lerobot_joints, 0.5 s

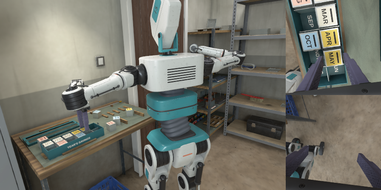R joints 107 84 -84 135 -73 104 -128, 288 -330 219, 0 0 -100, 0 -100 0, 128. L joints 103 119 -108 127 81 -89 122, 220 496 77, 0 0 -100, 92 40 0, 52. Torso joints 406. Base. Camera -864 523 566, 89 -34 -29, -37 -93 -6
{"right_j1.pos": 106.9, "right_j2.pos": 84.5, "right_j3.pos": -84.4, "right_j4.pos": 134.6, "right_j5.pos": -72.7, "right_j6.pos": 104.5, "right_j7.pos": -127.5, "right_grip.pos": 100, "left_j1.pos": 103.4, "left_j2.pos": 119.1, "left_j3.pos": -107.7, "left_j4.pos": 126.7, "left_j5.pos": 81.3, "left_j6.pos": -89.2, "left_j7.pos": 122.0, "left_grip.pos": 41, "t1.pos": 405.9, "forward.pos": 0.0, "left.pos": 0.0, "turn_left.pos": 0.0}

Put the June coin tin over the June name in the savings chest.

{"right_j1.pos": 106.8, "right_j2.pos": 84.4, "right_j3.pos": -84.5, "right_j4.pos": 134.6, "right_j5.pos": -72.8, "right_j6.pos": 104.5, "right_j7.pos": -127.5, "right_grip.pos": 100, "left_j1.pos": 105.3, "left_j2.pos": 117.7, "left_j3.pos": -105.9, "left_j4.pos": 128.2, "left_j5.pos": 83.1, "left_j6.pos": -92.7, "left_j7.pos": 122.0, "left_grip.pos": 46, "t1.pos": 406.1, "forward.pos": 0.0, "left.pos": 0.0, "turn_left.pos": 0.0}
